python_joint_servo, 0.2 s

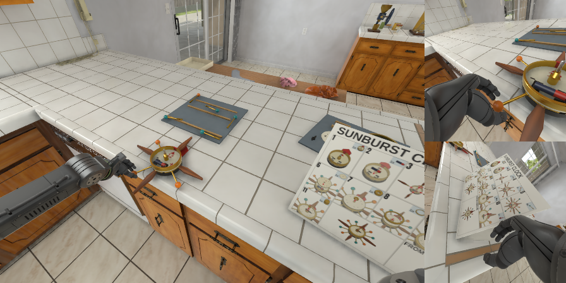R joints 31 139 -121 85 28 64 51, -19 -640 157, 0 0 -100, 100 0 0, 32, tips 13 17 104, 20 61 105, 5 62 106, -8 34 55, -18 32 50. L joints 62 47 -77 94 47 -49 84, 604 159 31, 6 -48 -88, -95 -30 10, 32, tips 12 -17 105, 20 -61 105, 5 -62 105, -8 -34 54, -18 -33 49. Torso joints 796. Base. Head -14 42. Camera 133 -22 553, 72 -18 -67, -25 -97 0
right.servo_j([0.534, 2.428, -2.107, 1.489, 0.497, 1.117, 0.899])
right.gripper.move(0.032)
right.move_thumb(0.013, 0.017, 0.104)
right.move_index(0.020, 0.061, 0.105)
right.move_middle(0.005, 0.062, 0.106)
right.move_ring(-0.008, 0.034, 0.055)
right.move_little(-0.018, 0.032, 0.050)
left.servo_j([1.084, 0.816, -1.349, 1.633, 0.824, -0.847, 1.471])
left.gripper.move(0.032)
left.move_thumb(0.012, -0.017, 0.105)
left.move_index(0.020, -0.061, 0.105)
left.move_middle(0.005, -0.062, 0.105)
left.move_ring(-0.008, -0.034, 0.054)
left.move_little(-0.018, -0.033, 0.049)
torso.move(0.796)
base.move(0.000, 0.000, 0.000)
head.move(-0.250, 0.731)

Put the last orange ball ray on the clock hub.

right.move_ring(-0.008, 0.034, 0.056)
left.servo_j([1.085, 0.815, -1.348, 1.634, 0.823, -0.849, 1.473])
left.move_thumb(0.012, -0.016, 0.105)
left.move_ring(-0.008, -0.034, 0.055)
left.move_little(-0.018, -0.033, 0.050)
